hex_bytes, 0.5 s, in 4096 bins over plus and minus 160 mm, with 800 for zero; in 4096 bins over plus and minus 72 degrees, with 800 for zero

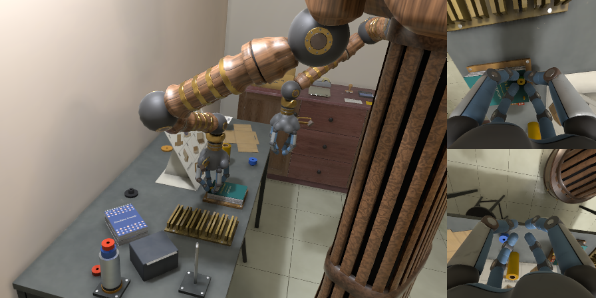R 318 747 1469, 0 100 0, -77 0 -64, 28, tips 0 -24 179, 24 0 178, 0 24 179, -24 0 179. L 15 829 1252, 0 100 0, -92 0 -39, 23, tips 0 21 179, 21 0 179, 1 -21 178, -22 0 179. Base. Camera 878, 3 46 89, 100 -7 0

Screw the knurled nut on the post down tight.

800800800800800800DBE8008008008008008008008008008008008008067FF7F78027FC189E1B8008008008008008007F47FA7F9800800800800800800
